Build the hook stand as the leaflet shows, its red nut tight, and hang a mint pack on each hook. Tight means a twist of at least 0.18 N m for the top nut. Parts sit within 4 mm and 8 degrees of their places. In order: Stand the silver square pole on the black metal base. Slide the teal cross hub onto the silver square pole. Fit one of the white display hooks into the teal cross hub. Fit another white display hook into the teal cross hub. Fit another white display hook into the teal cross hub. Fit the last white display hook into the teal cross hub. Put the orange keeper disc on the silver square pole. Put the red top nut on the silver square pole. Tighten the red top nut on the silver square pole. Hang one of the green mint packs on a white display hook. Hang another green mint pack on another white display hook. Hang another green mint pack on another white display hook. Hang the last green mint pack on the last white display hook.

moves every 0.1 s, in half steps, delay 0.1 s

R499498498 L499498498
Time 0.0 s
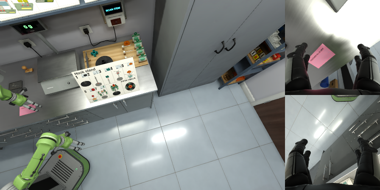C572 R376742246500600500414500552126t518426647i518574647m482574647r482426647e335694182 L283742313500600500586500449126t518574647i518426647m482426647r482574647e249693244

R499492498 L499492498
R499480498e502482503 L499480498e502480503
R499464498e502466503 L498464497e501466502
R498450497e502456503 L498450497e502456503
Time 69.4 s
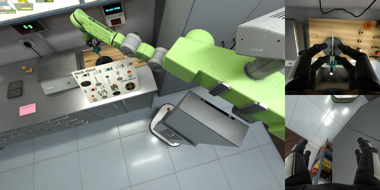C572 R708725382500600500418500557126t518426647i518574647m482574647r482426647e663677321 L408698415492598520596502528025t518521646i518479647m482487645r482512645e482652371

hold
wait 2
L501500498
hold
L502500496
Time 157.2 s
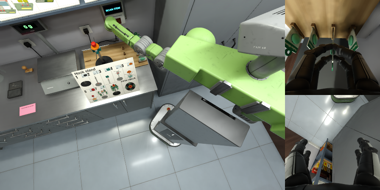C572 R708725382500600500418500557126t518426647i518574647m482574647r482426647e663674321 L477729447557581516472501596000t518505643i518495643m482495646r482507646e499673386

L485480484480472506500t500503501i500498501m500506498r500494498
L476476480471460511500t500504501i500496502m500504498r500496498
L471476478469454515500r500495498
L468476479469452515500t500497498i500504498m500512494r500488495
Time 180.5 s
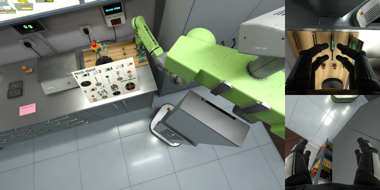C572 R708725382500600500418500557126t518426647i518574647m482574647r482426647e663674321 L489735431500600500527500404020t518518647i518482646m482482647r482518647e532688369

Lt500495500
Lt500495500i500505500m500506500r500494500
Lt500495500i500505500m500506500r500494500
Lt500495500i500505500m500506500r500494500
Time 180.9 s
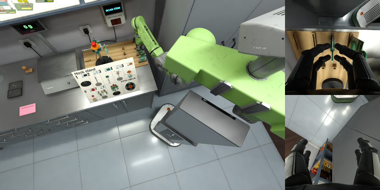C572 R708725382500600500418500557126t518426647i518574647m482574647r482426647e663674321 L489735431500600500527500404010t518512647i518487646m482488647r482512647e532688369

Lt500495500i500505500m500506500r500494500
Lt500495500i500505500m500502499r500498499
Lt500499500i500505500r500499499
Lt500490495i500514493m500517492r500484492
Lt500480488i500528483m500531482r500470482
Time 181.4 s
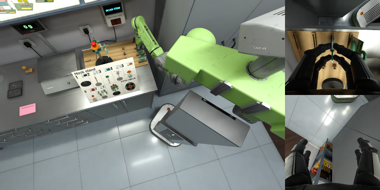C572 R708725382500600500418500557126t518426647i518574647m482574647r482426647e663674321 L489735431500600500527500404000t518507648i518491647m482492647r482509647e532688369

Lt500472482i500536473m500539472r500461472
L499498497t500474483m500538473
Li500535475r500462473
hold
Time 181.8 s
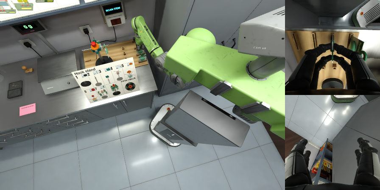C572 R708725382500600500418500557126t518426647i518574647m482574647r482426647e663674321 L489735431500600500527500404000t519506646i518493646m482494646r482506646e532688369

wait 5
L501496498
L501482498
L502466496
L502454496
L500450496
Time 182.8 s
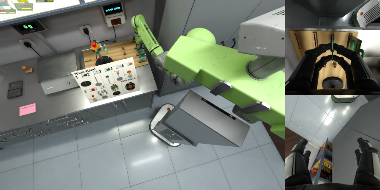C572 R708725382500600500418500557126t518426647i518574647m482574647r482426647e663674321 L489732432500600500527500404000t519506646i518493646m482494646r482506646e532686369

L499448497
L501448498
L501450498
L500458496
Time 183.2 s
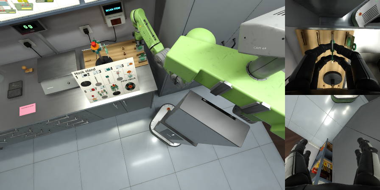C572 R708725382500600500418500557126t518426647i518574647m482574647r482426647e663674321 L489721432500600500528500404000t519506646i518493646m482494646r482506646e531679370

L500474496
hold
hold
hold
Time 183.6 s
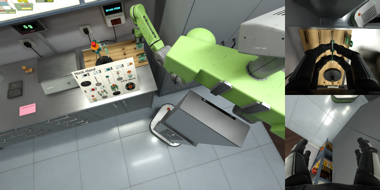C572 R708725382500600500418500557126t518426647i518574647m482574647r482426647e663674321 L489715431500600500527500404000t519506646i518493646m482494646r482506646e531675371

B497501500
B488502499
B475504497
B463506495
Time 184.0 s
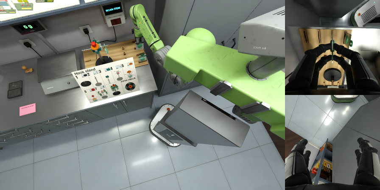C572 R708726382500600500418500558126t518426647i518574647m482574647r482426647e661674319 L489715431500600499527500404000t519506646i518493646m482494646r482506646e529675369

B453508494
B445510494
B440511494
B438511493
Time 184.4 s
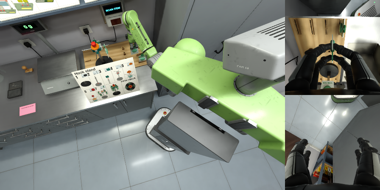C572 R694725364500600500419500559126t518426647i518574647m482574647r482426647e647675303 L476715417500600500526500403000t519506646i518493646m482494646r482506646e516675356

L505500504 B440510493
B445509493
B452508494
B461507495
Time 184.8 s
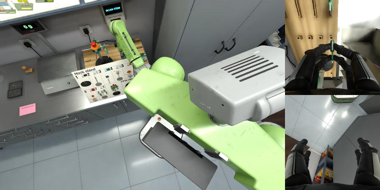C572 R676725343500600500420500561126t518426647i518574647m482574647r482426647e629674284 L459715401500600500524500403000t519506646i518493646m482494646r482506646e499675339

Li500536474m500537474r500463474 B472505497
L504500501500500500500 B485503499
L507500505
hold
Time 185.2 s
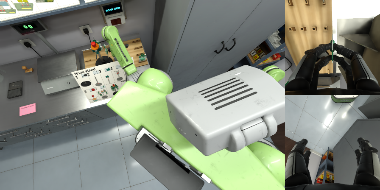C572 R667724332500600500421500561126t518426647i518574647m482574647r482426647e620675274 L451715392501600500523500403000t519506646i518493646m482494646r482506646e490675330

hold
hold
hold
hold
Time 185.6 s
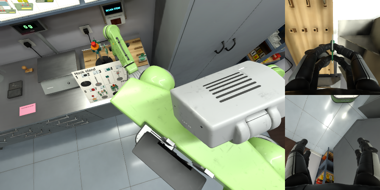C572 R669726334500600500421500561126t518426647i518574647m482574647r482426647e620674274 L453715394500600500523500403000t519506646i518493646m482494646r482506646e490675330

hold
hold
hold
hold
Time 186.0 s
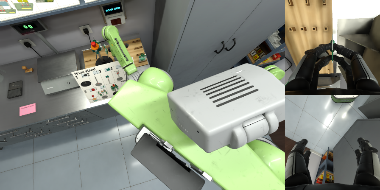C572 R667725333500600500421500561126t518426647i518574647m482574647r482426647e619674274 L451715393500600500523500403000t519506646i518493646m482494646r482506646e490675330

L483486495
L461474491
L441460485
L432450477501502503500
